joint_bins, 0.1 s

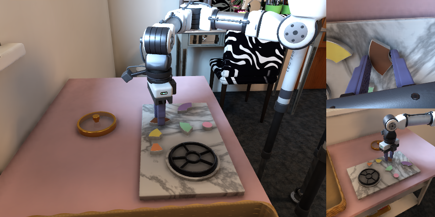R joints 40 91 -90 113 91 -90 63, 673 132 36, -1 0 -100, 18 -98 -1, 32. Torso joints 533. Base. Camera 698 718 413, -5 -86 -51, -100 6 0

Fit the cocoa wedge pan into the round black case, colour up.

127 130 131 128 131 126 125 60 128 128 128 128
